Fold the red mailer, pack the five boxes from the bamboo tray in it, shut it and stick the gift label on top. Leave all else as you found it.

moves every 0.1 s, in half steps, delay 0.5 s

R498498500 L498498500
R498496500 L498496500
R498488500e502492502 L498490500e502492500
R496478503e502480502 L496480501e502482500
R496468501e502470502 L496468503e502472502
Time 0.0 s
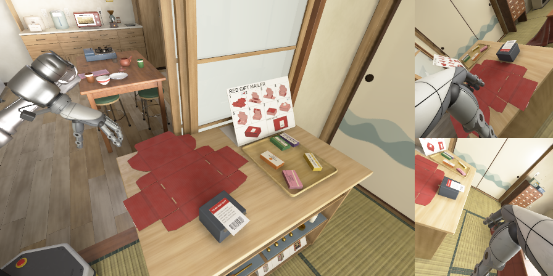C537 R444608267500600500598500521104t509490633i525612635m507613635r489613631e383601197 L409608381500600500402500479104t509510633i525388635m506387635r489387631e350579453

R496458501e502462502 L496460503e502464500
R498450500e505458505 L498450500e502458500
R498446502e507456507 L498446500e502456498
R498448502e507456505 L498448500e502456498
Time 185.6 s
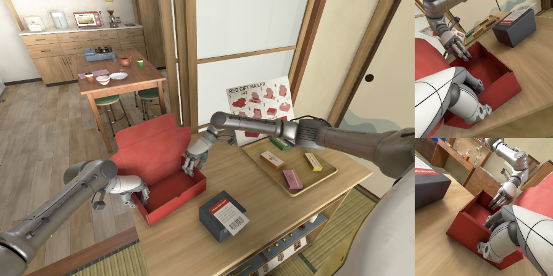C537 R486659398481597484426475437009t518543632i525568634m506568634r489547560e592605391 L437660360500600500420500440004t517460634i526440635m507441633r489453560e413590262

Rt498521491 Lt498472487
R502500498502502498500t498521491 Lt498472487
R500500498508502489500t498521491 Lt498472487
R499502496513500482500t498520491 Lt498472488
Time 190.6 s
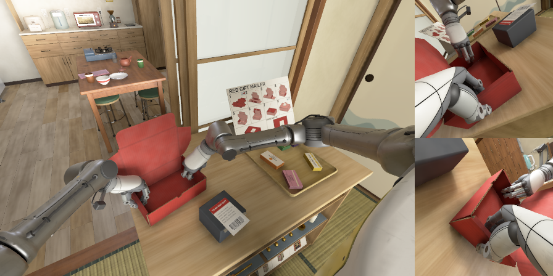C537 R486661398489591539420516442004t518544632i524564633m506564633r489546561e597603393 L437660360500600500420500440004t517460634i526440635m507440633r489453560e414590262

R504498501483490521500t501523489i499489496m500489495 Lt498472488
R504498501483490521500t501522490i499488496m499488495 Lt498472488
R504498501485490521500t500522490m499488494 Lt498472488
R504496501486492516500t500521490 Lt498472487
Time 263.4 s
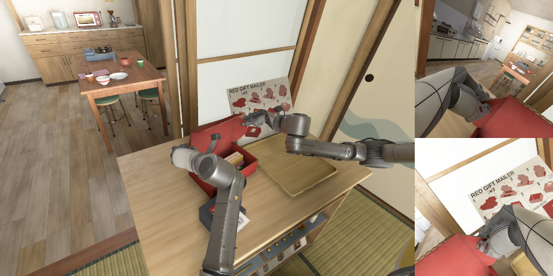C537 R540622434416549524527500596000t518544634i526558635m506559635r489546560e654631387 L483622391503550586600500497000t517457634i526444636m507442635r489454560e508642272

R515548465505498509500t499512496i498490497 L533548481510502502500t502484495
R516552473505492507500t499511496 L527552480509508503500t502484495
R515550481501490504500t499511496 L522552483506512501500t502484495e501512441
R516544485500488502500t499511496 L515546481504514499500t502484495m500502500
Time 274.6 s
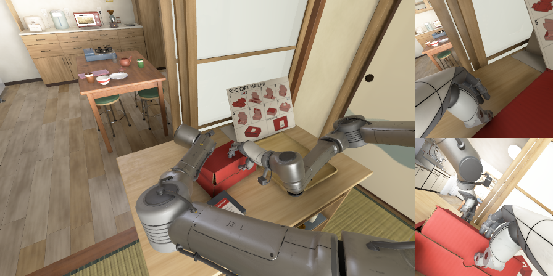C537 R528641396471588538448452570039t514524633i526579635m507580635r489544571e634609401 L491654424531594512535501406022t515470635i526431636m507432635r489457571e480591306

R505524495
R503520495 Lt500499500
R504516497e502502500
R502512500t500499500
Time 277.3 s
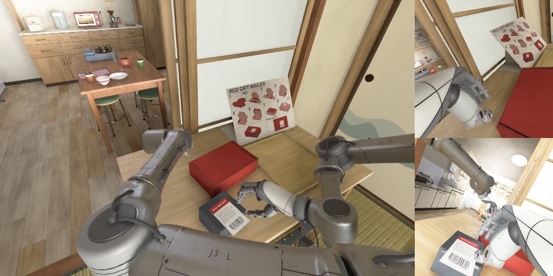C537 R528635337449582526446446565032t515527634i526574635m507575635r489544571e613622380 L480638408527593524490527404023t515469634i526429636m507430635r489457571e468580286

R495512509 L497498466519540507500
L498496476513526504500
hold
hold
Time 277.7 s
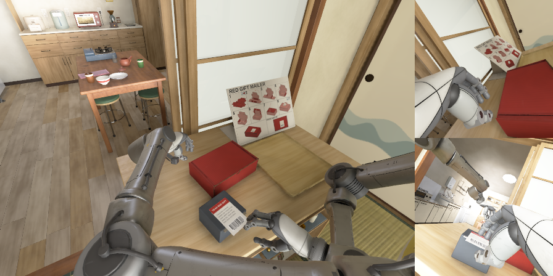C537 R532646325437570535454431556032t515526634i526574635m507575635r489544571e623638366 L479636401528591530463540416023t515469634i526429636m507430635r489457571e468587281

hold
hold
hold
hold
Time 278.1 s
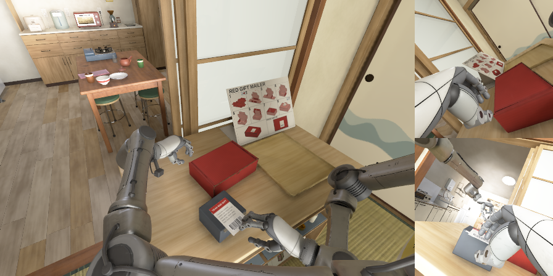C537 R530651327436568536455429554032t515526634i526574635m507575635r489544571e625639366 L478636395531588535441547434023t515469634i526429636m507430635r489457571e470593280

R502496498
hold
hold
hold
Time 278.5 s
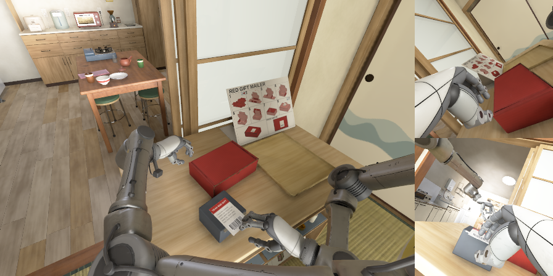C537 R530650327436568536455429554032t515526634i526574635m507575635r489544571e625639366 L478636395532588535441547435023t515469634i526429636m507430635r489457571e470593281

R492500511t501504500i500496500m500497500
R482500525t501506500i500495500m500495500
R477498532i500495500m500495500
R479498532t501505500i500494500m500495500e491484520
R487496520t501504500i500494500m500495500
R495494509t501504500i500494500m500495500
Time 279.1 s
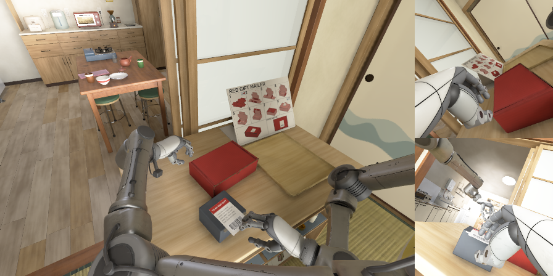C537 R530650327436568536455429554032t515526634i526574635m507575635r489544571e625639366 L478636395532588535441547435023t515469634i526429636m507430635r489457571e470593281

R500494502t501504500i500494500m500495500
R502494500t501504500i500494500m500495500
R502494500t501504500i500494500m500495500
Rt501504500i500494500m500500499
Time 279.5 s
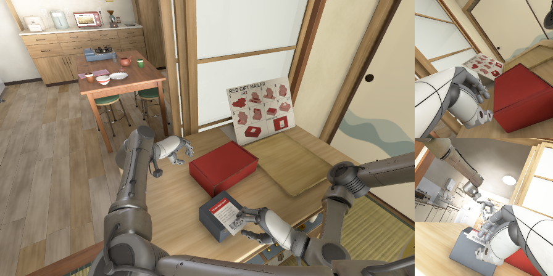C537 R525650333436568536455429554020t516532634i526568636m507569635r489544571e624637369 L478636395532588535441547435023t515469634i526429636m507430635r489457571e470593281

R502496500t501504500m500501499
R502498500t501505500i499498499
Rt501504500
Rt501506498i498494498m500498499
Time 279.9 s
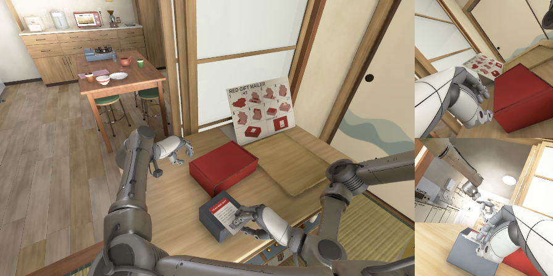C537 R524650334436568536455429554009t516537634i526561636m507564636r489544571e623636370 L478636395532588535441547435023t515469634i526429636m507430635r489457571e470593281

Rt501510496i498491497m500495498r500500497
Rt501513495i498489497m499493498
Rt501512495r500500497
Rt500511496i497489496r500500497
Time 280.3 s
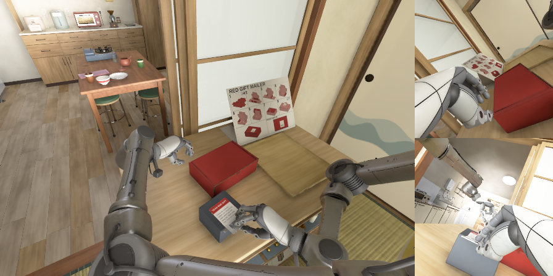C537 R524649334436568536455429554005t517539635i526557636m507563635r489544571e623636370 L478636395532588535441547435023t515469634i526429636m507430635r489457571e470593281

Rt500511496i497491496r500500497
Rt500511496r500500497
Rt500511496i497490496r500501497
Rt500511496m500496498r500501497
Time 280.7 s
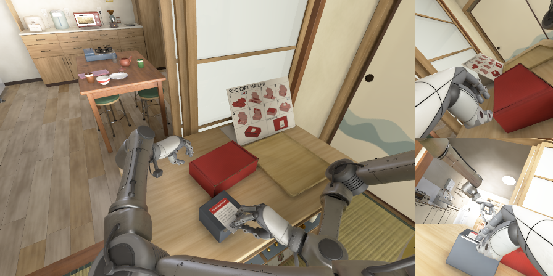C537 R524649334436568536455429554000t517542634i526557636m507561634r489544569e623636370 L478636395532588535441547435023t515469634i526429636m507430635r489457571e470593281

Rt500510496r500501497
R502500500t499510496r500501497
R500488500t499510497
R498474502t499510496r500501498
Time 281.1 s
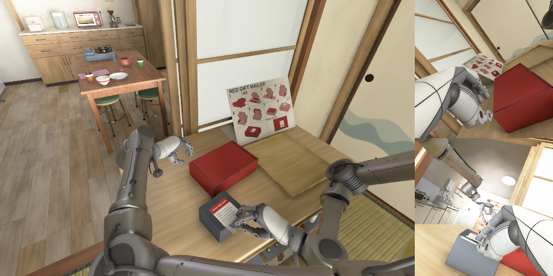C537 R524649334436568536455429554000t517543633i526556636m506560634r489544566e623636370 L478636395532588535441547435023t515469634i526429636m507430635r489457571e470593281

R497458507500500500500t499511497m500498499r500501499
R495446509t499511496e484480515
R494438511t499510497e478476517
R492434511t498510497e478476517
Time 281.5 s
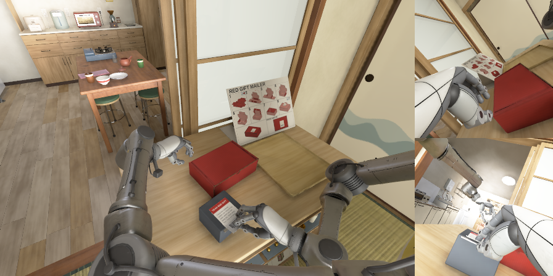C537 R524648334436568536455429554000t517543633i526556636m506560634r489545562e623636370 L478636395532588535441547435023t515469634i526429636m507430635r489457571e470593281

R495428509t498510497i498492497m500497499e478478514
R502424512t498510496e480476515
R506444542503504506500t498510496e503478532
R504470576506506511500t498510496e530476550
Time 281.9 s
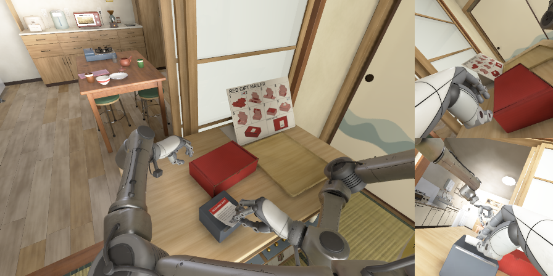C537 R523641336436568536455429554000t518544633i526555636m506558633r489546560e621634371 L478636395532588535441547435023t515469634i526429636m507430635r489457571e470593280

R503490601506506513500t498510496e547476557
R502498607506506513500t497510496m500497498e551474557
R504502605506508513500t497510496e550474551
R504502603506508515500t497510496e547474545
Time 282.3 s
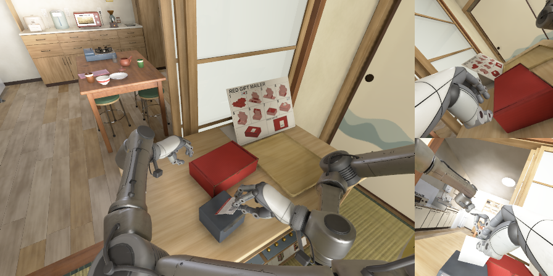C537 R522627338436568535455429554000t518544634i526555636m507559634r489546560e617629374 L478636395532588535441547435023t515469634i526429636m507430635r489457571e470593281

R504504605506508513500t497510497e547474541
R502504605506506513500t497510497e542476538
R502502605506506513500t497510497i498493498e537476533
R502502605506506513500t497510496e533476527
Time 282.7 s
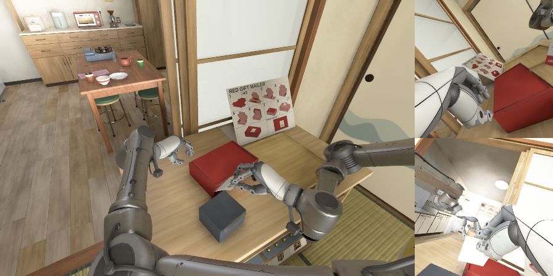C537 R521623357433562540462424554000t517544633i526554636m507559634r489546560e625624385 L478636395532588535441547435023t515469634i526429636m507430635r489457571e470593281

R502502605506508513500t497510496e528476524
R503502597504506514500t497510496i498492497m499496498e521480519
R503500562503504508500t496510496e512488512
Rt496510496i498493497e503494504
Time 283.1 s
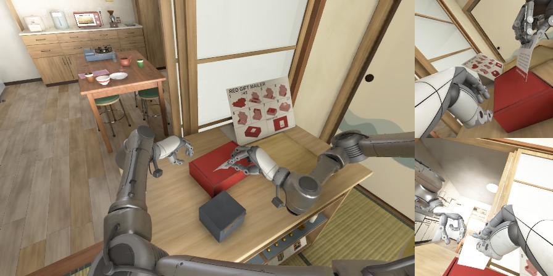C537 R521624379430554547472419552000t517544634i526554636m507559633r489546560e634619394 L478636395532588535441547435023t515469634i526429636m507430635r489457571e470593280

R504498499t496511497m500496499
Rt496511497
Rt496511497
Rt496510496m500496498
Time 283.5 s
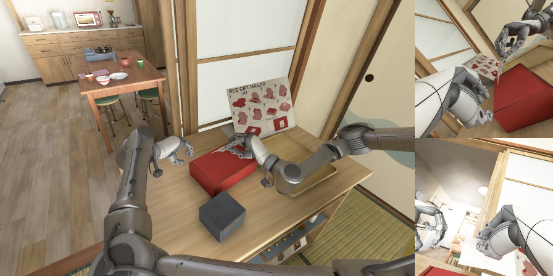C537 R521624400427545552483415550000t517543633i526554636m507559633r489546560e640615399 L478636395532588535441547435023t515469634i526429636m507430635r489457571e470593280

R502508502498500502500t496510496
R501522504497502505500t496510496
R499534504497502505500t496510496
R500538502t496510496
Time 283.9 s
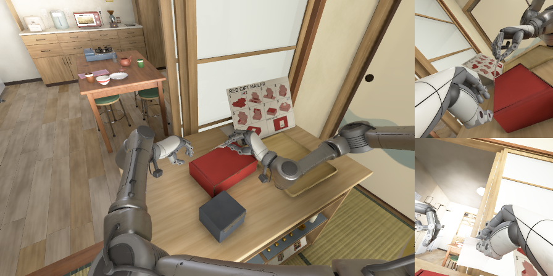C537 R521624403427544553484415549000t517544634i527554636m507558634r489546560e641614399 L478636395532588535441547435023t515469634i526429636m507430635r489457571e470593280

R504536497498500500500t495510496e497510492 L522498509
R509532493493500497500t495510496 L553498526
R512528488491500491500t495510496 L577496539
R514528486488500490500t495510496 L584494544
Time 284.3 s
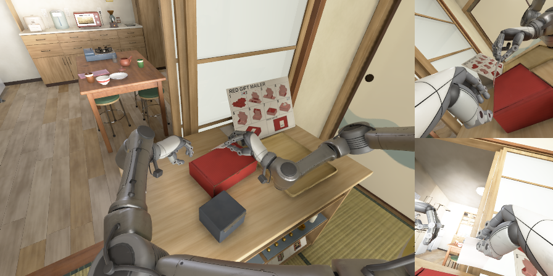C537 R521627404427544552485415550000t517543634i527554635m507558634r489546560e641615398 L478636395532588535441547435023t515469634i526429636m507430635r489457571e470593280

R514526486486500488500t495511496i498494498 L586496544e512500537
R510526486482500487500t495511496 L583496542
R508526489482500487500t495511497 L583496542
R509524491484500488500t495511497e502500502 L583496542
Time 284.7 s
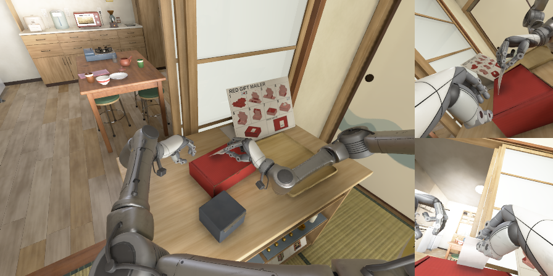C537 R521634403427545552486416552000t517543633i527554635m507558634r489546560e641618396 L482636397532588535441547435023t515469634i526429636m507430635r489457571e470593282

R507516495489500492500t495511496 L576506537
R504506497493500495500t495511496m499495498 L561526527
Rt495511496i497493498 L541540514
Rt495511496 L521544503e518526511
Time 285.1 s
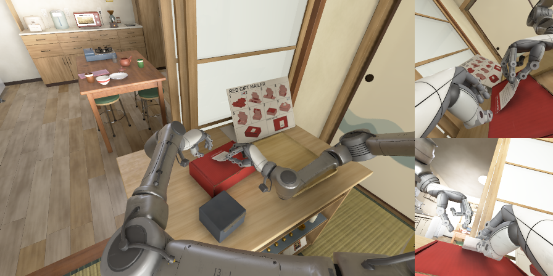C537 R523641401431556546479423561000t517543633i527554636m507558634r489546560e643620395 L499636406532588534441547435023t515469634i526429636m507430635r489457571e472593288

Rt495511496i497492497 L508540497e513520506
Rt495512496i498493498 L503532495
Rt495512496 L501520496
Rt495512496i498494498
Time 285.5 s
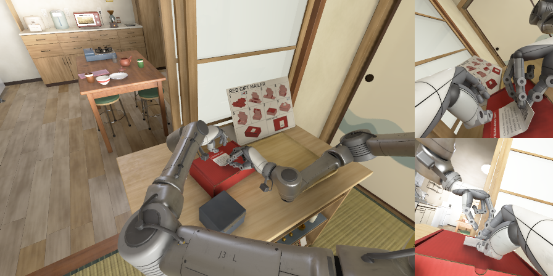C537 R524645399435564541474431567000t517543634i527554636m507558634r489546560e644621395 L514638414532588534441547435023t515469634i526429636m507430635r489457571e476595295

Rt495512496 Lt499506502
Rt495512496 Lt499508502
Rt495512496 Lt498509503
R502498502t497506498i499497499m500498499 Lt498510503
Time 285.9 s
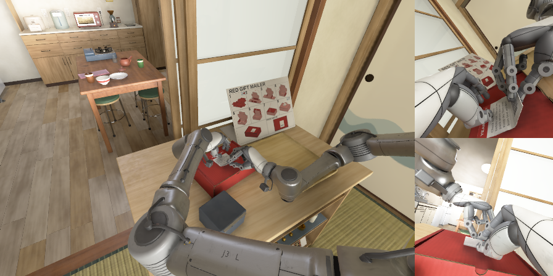C537 R524645399435564541474431567000t517543634i526553635m506557634r489546560e643620395 L516646415532588535441547435021t516467633i526429636m507430635r489457571e478599296

Rt500500499i501500500m500499500 Lt498511503
R503496504t500499500i500501500m500501500 Lt498512503
Lt498513503
R503496504t500499500i501505501m500502500 Lt497514503
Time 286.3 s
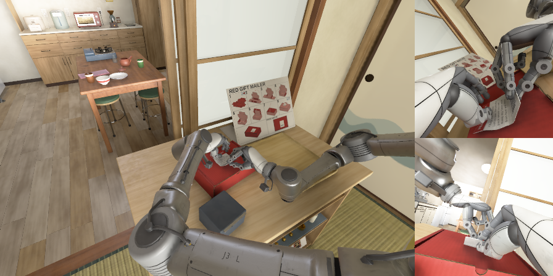C537 R524645399435564541474431567000t517543634i526554636m506557634r489546560e643620395 L515646414532588535441547435018t516464632i526429636m507430635r489457571e478600296

R503496504i500504501m500502500 Lt497515502
R501496504495500497500t499496499i501507501m500505500 Lt497516502
R501496504486500490500t499492500i500514500m500510501r500498505 Lt497517502
R501496504477500481500t498490499i501515500r500497507 Lt497518502
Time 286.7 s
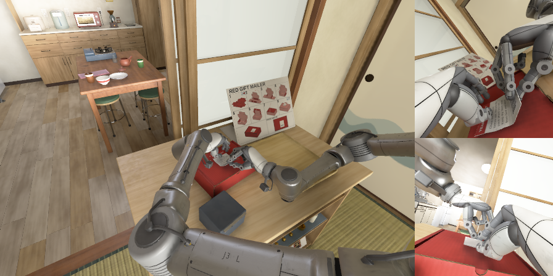C537 R524645399435564541474431567000t517541634i526554636m506558634r489546560e643620395 L516646414532588535441547435018t516464633i526429636m507430635r489457571e478600296

R500496502468500475500t499492500i500511499m500505501r500497507e491474520 Lt497518502
R502496502465500473500t499495500m500500501r500499506 Lt497519502
R504494497468500475500i500501500r500500504
R508494489477500481500r500500503 L502512498t497519502
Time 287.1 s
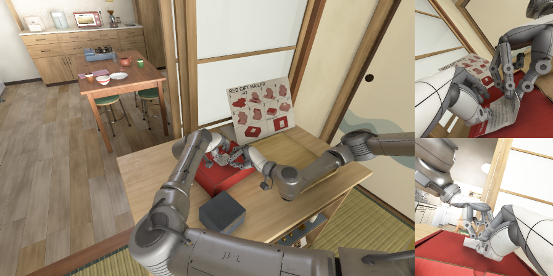C537 R524644400436565540473432568001t517539634i525553635m506560634r489546560e644620396 L516646414532588535441547435019t516465634i526429636m507430635r489457571e478600296

R515492479486500490500 Lt497520502
R520492473493498495500r500500501e505494503
R521494477497500496500t500501501e505496503 Lt496521503
R521494481501496494500t501504500e507490507
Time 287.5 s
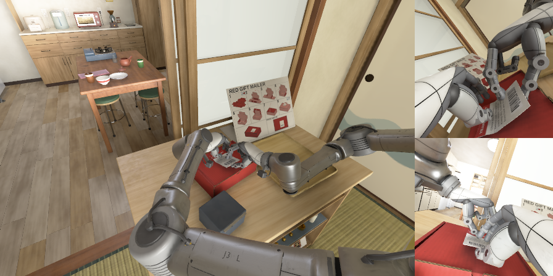C537 R524645400447581526464451580021t515531634i526568636m506568635r489543568e642616399 L516646415532588535441547435020t516466633i526429636m507430635r489457571e478600297

R526488486504490489500
R532478497509482482500 Lt496521502
R535474507513476478500
R536470513516472475500t500501500 Lt496522502
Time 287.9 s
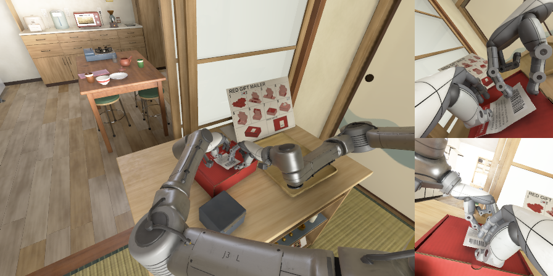C537 R527644397454588515460464585023t515529634i526568635m506567636r489543571e642614400 L516646415532588535441547435021t516467633i526429636m507430635r489457571e478600297

R541470516516472475500e532428540
R553470526513474480500e552424538 Lt496523501
R569470542509476482500e582422534
R581472556504480487500e603428523
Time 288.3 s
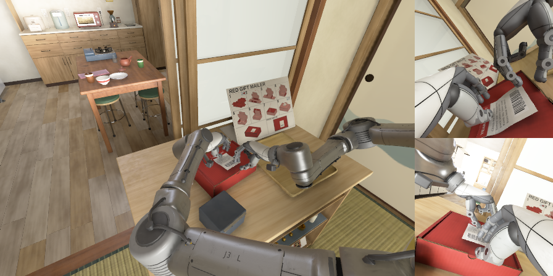C537 R532642394460590516452465580019t516533634i526568635m506567636r489543571e645610403 L516645415532588535441547435022t516467634i526429636m507430635r489457571e479599297

R589474563499486492500e615434511 Lt496523502
R589478567497490496500e619438500
R590480569498490498500e618430492
R589480567497490496500
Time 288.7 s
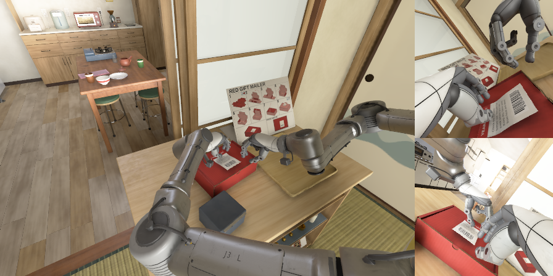C537 R543635399472594520431466564018t516533634i526568635m506567636r489543571e658592412 L516645415532588535441547435022t516468634i526429636m507430635r489457571e478599297

R590480569497490496500
R569484554498492498500
R535492527
R507498505
